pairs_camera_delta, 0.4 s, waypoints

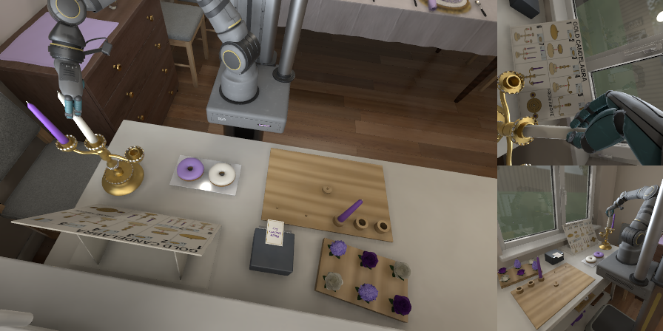R -422 -135 611, -44 56 70, 28 83 -48, 7, tips 13 30 104, 18 47 104, 4 51 105. Base. Camera 1597, 5 -52 -86

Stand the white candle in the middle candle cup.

position x=-1 y=+7 z=+11 rotation rx=+0.1 ry=+0.1 rz=-0.4 grip=-7 thumb thumb_x=+0 thumb_y=+10 thumb_z=-4 index index_x=+0 index_y=-2 index_z=-1 middle middle_x=+0 middle_y=-8 middle_z=-4 | base forward=+0 left=+0 turn_left=+0.0
